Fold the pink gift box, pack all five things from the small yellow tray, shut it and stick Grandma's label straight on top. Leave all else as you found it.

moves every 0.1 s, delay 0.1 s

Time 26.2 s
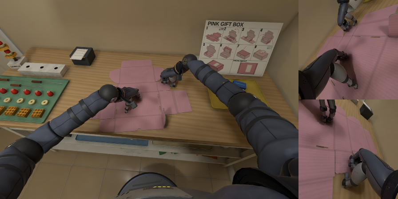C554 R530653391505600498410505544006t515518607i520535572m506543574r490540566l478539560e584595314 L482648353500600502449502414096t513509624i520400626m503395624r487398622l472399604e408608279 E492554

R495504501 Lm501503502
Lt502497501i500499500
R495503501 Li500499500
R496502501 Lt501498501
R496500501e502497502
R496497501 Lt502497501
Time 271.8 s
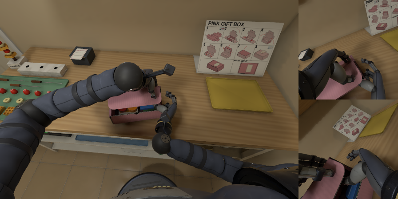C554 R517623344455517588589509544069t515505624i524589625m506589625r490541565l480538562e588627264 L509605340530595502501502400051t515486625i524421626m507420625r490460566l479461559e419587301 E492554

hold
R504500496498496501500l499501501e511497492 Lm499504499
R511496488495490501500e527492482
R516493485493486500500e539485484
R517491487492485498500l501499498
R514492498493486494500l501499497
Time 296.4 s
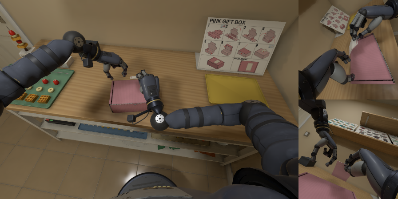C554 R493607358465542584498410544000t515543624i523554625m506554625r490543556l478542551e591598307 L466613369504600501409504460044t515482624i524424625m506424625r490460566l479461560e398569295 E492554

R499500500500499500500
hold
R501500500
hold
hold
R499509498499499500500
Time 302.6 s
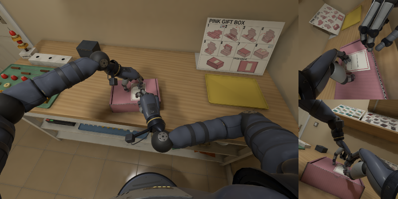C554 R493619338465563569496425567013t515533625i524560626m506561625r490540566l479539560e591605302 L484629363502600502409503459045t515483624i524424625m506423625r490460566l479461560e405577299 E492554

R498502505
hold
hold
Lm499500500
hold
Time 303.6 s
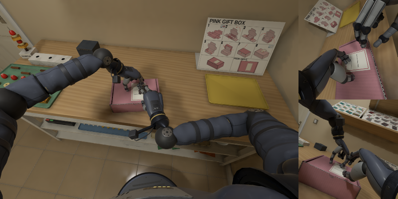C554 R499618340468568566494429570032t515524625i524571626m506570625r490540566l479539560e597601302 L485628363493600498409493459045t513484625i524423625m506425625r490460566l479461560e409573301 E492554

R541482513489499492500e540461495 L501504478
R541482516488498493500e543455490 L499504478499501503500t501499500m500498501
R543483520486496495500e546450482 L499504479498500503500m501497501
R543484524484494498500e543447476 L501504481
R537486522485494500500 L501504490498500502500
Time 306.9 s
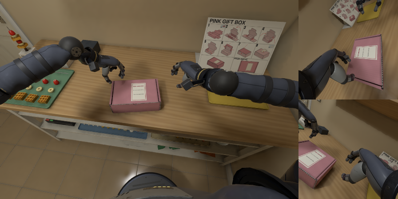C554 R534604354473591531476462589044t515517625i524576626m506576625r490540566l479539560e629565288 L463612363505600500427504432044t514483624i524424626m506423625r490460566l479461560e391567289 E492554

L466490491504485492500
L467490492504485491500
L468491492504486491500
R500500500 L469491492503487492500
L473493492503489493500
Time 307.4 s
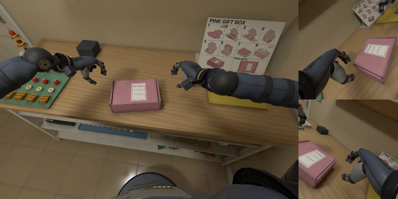C554 R534604354473591531476462589044t515517625i524576626m506576625r490540566l479539560e629565288 L446606359520597512449520416044t514483624i524424626m506423625r490460566l479461560e377566271 E492554

L479494494503491494500
L489497497501495497500
hold
hold
L500500500
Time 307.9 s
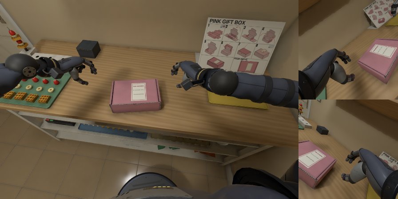C554 R534604354473591531476462589044t515517625i524576626m506576625r490540566l479539560e629565288 L439604357525595517460526412044t514483624i524424626m506423625r490460566l479461560e372566261 E492554

hold
hold
hold
hold
hold
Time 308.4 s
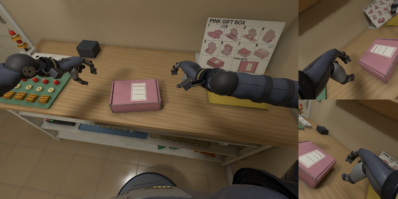C554 R534604354473591531476462589044t515517625i524576626m506576625r490540566l479539560e629565288 L438604357525595517460526412044t514483624i524424626m506423625r490460566l479461560e372566261 E492554

hold
hold
hold
hold
hold
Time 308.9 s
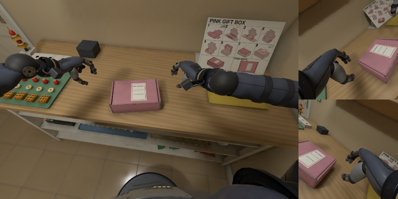C554 R534604354473591531476462589044t515517625i524576626m506576625r490540566l479539560e629565288 L438604357525595517460526412044t514483624i524424626m506423625r490460566l479461560e372566261 E492554

done
